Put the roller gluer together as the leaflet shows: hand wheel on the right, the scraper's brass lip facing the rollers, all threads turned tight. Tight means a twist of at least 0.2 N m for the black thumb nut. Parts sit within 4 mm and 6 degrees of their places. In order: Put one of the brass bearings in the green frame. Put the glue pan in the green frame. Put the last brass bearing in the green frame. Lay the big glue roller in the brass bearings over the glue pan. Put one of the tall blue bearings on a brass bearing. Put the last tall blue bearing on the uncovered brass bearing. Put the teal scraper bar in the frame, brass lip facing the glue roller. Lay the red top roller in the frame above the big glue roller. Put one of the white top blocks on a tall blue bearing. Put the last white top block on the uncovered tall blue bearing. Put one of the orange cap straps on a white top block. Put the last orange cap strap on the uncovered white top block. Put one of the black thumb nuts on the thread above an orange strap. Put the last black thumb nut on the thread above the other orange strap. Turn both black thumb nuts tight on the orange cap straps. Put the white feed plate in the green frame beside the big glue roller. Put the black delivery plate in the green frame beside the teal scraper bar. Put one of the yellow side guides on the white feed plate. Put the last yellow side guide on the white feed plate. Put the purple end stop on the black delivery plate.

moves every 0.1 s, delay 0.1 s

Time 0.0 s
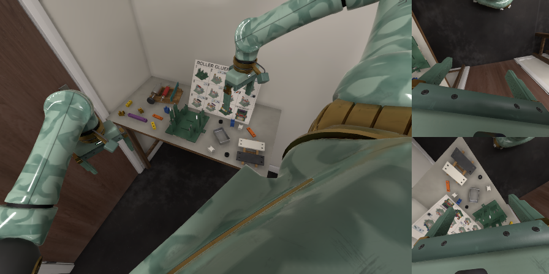C553 R527604373500600500427500431110e576509339 L425619322500600500426500432110e421581251 E457552

hold
R500501499 L500501500
R500504499e500504500 L500504499e498504500
R500509500e500509500 L500509499e496509500
R500513500e500513500 L500514500e496513500
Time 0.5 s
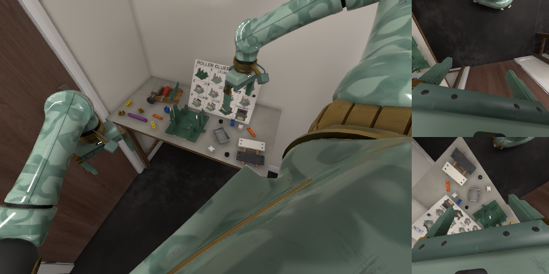C553 R527604373500600500427500431110e576508339 L425619321500600500426500432110e421580251 E457552

R500516500e500517500 L500517500e496516500
R500521500e499520501 L500520500e496519500
R500525499e499522502 L500524500e496521500
R500524499e499522502 L500525500e496521500
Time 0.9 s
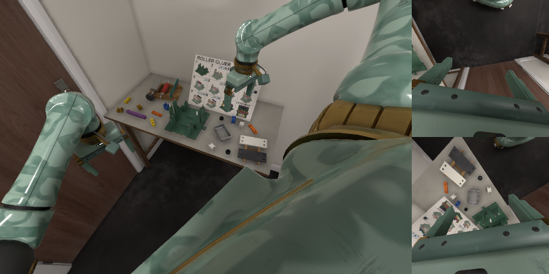C553 R527605373500600500427500431110e577508339 L425620321500600500426500432110e420579250 E457552

R500521500e500521501 L500521499e495520500
R500519500e500520501 L500519499e495520500
R500519499e500520501 L500520499e496520501
R500518499e500519501 L500519500e496519501
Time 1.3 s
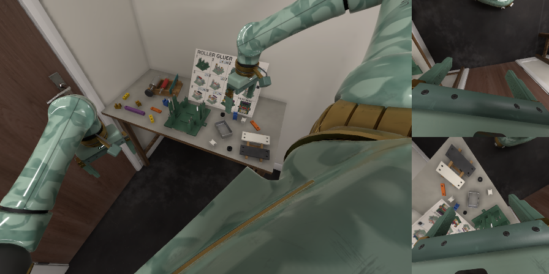C553 R528606372500600500427500432110e578509338 L426621320500600500426500432110e419581249 E457552

R500519500e499519501 L500519500e495519501
R500519500e499519501 L500518500e494519501
R500520499e499520501 L500520500e494520501
R500521499e499521502 L500522499e494521501
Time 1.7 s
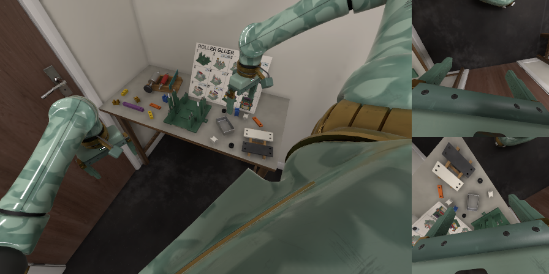C553 R529605370500600500427500431110e579508337 L428621319500600500426500432110e418579248 E457552

R500520500e500521501 L500520499e494520501
R500519500e500519501 L500518500e494519502
R500519500e499519501 L500520500e494519502
R500519499e499519501 L500520499e493519502
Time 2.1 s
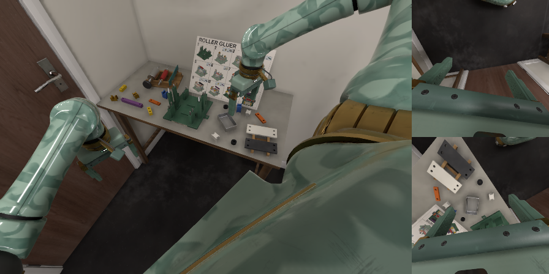C553 R531606369500600500427500432110e580508336 L429621317500600500426500432110e417579247 E457552

R500520499e499520502 L500520499e492519501
R500519500e499519501 L500518500e492518502
R500518500e499519501 L500518500e492518503
R500520499e499520502 L500521499e492518502
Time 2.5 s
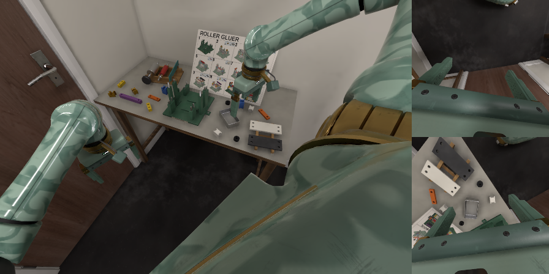C553 R533605367500600500427500432110e582507334 L431621315500600500426500432110e415579245 E457552

R500519499e499518502 L500519499e492517502
R501517500e498516501 L500517500e491516503
R501518500e498517501 L500519500e490516503
R500520499e498519502 L500520499e489516503
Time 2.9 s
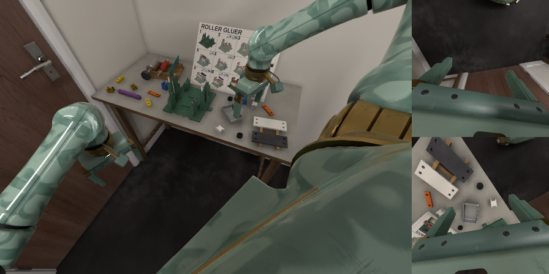C553 R535605365500600500427500432110e583506333 L433621313500600500426500432110e413578244 E457552

R500520499e498518502 L500519499e489515503
R500519499e498517501 L500518500e488513503
R500515500e498515500 L501516500e487511504
R500511500e498511498 L500512499e486508505
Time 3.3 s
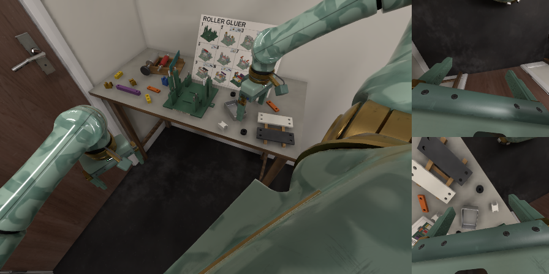C553 R537605362500600500427500432110e585505331 L435620310500600500426500432110e411575243 E457552

R501507499e498507498 L499506499e488501504
Le493495502
hold
L501501499
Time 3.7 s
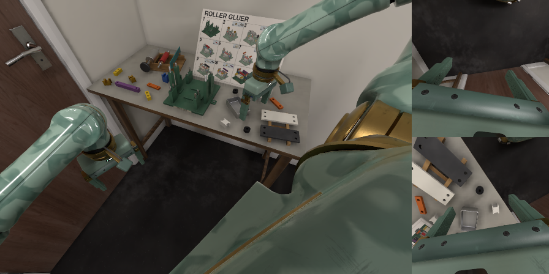C553 R539603360500600500427500432110e586503328 L437618309500600500426500432110e407571243 E457552

hold
hold
L492493497500507502500
L481486493500516504500
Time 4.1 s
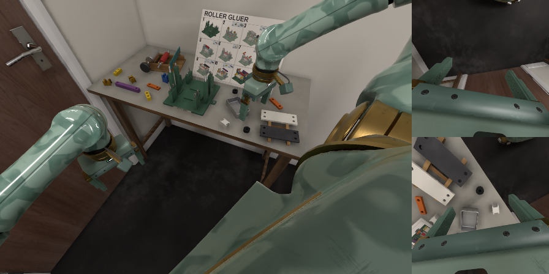C553 R539603360500600500427500432110e586504328 L436618308500600500425500433110e407571243 E457552

L466485488500526507500
L454488484500534509497
L451490483498538510500
L452492483496539511481
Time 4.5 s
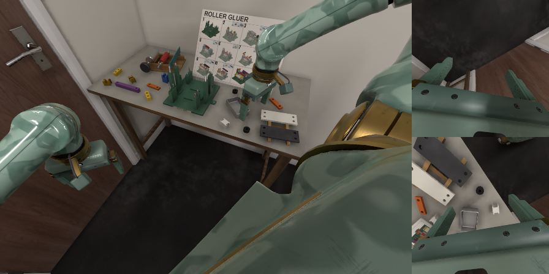C553 R539603361500600500427500432110e586504328 L420612303489599503405490471107e400569237 E457552

R500500500 L454494484494540512500e487505478
L455495485493539513482e490508478
L456495485492538513500
L457495485490538513484
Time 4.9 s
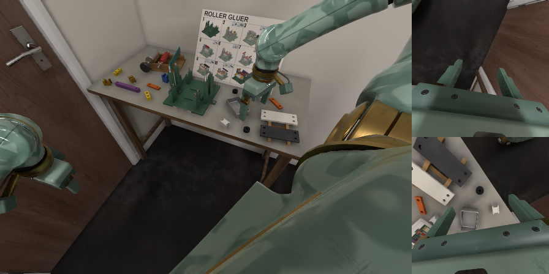C553 R539603361500600500427500432110e586504328 L399609296473596506409473531072e393570227 E457552

L459496486489537513500
L460497486488534513488
L459497486487533513500
L459496486486533513500
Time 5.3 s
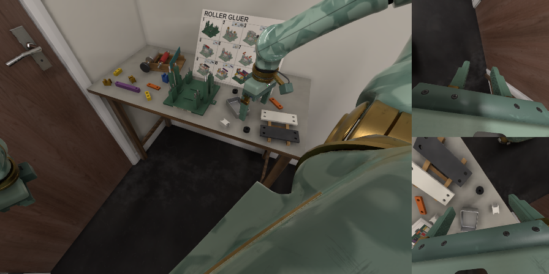C553 R539603361500600500427500432110e586504328 L381607290459591509445468577044e389571217 E457552

L459497485485532512500
L458498485485530512500
L458500486485527512500
L460502486485525512500
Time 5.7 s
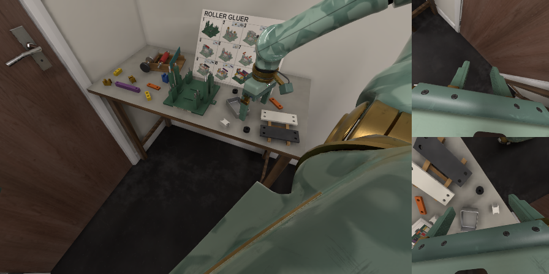C553 R539603361500600500427500432110e586504329 L362606284447584511493482598044e385570207 E457552

L469506489488520509500
L480509493492513506500
L491506496496507504500
L498502498
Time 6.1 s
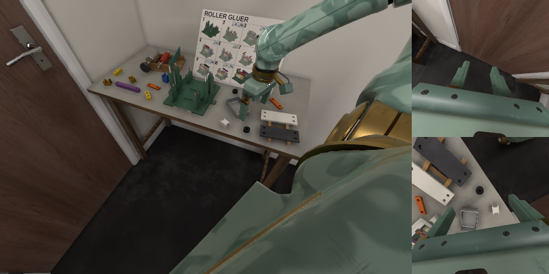C553 R539603361500600500427500432110e586504329 L350609280440579513519499598044e383568201 E457552

L501500500500500500500
L501500500
hold
B501500499
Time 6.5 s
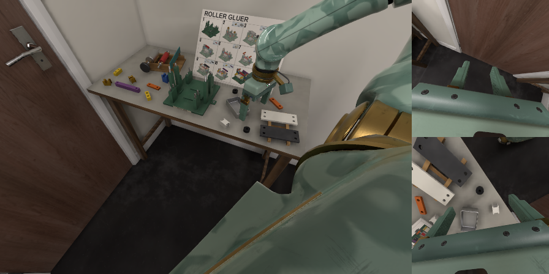C553 R539603361500600500427500432110e586504329 L350610280439579513520499598044e383568200 E457552

B503500496
B505500493
B507500491
B510500488
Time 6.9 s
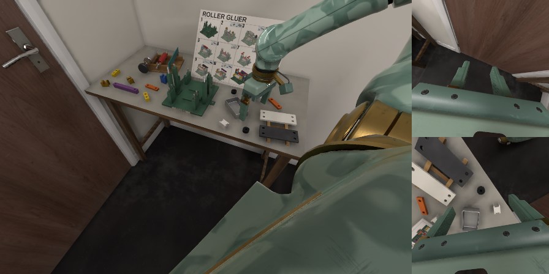C553 R539603361500600500427500432110e586504329 L350610280439579513520499598044e383568200 E457552

B512499485
B514499483
B515499481
B517499479
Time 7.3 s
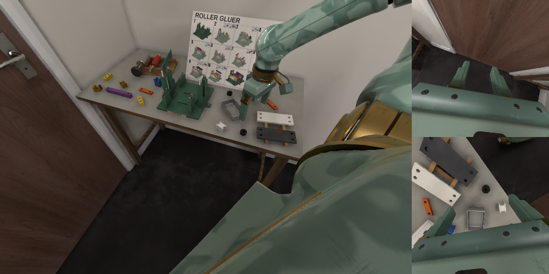C553 R539603361500600500427500432110e586504328 L350609280439579513520499598044e384568199 E457552

B518500477
B520500474
B522499472
B523498471
